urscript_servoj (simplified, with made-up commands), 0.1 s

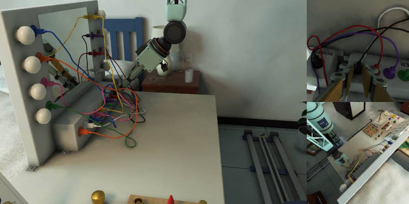R joints 12 64 114 -12 -42 0, 914 -134 84, 69 0 -72, 0 100 0, 21. Torso joints 327. Camera 585 869 479, 17 -90 -41, -98 -17 -2
servoj([0.2034, 1.1207, 1.9923, -0.2087, -0.7385, 0.0056])
rq_move(224)
set_torso([0.327])

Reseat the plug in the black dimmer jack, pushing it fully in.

servoj([0.2033, 1.1263, 1.9886, -0.2062, -0.7427, 0.0032])
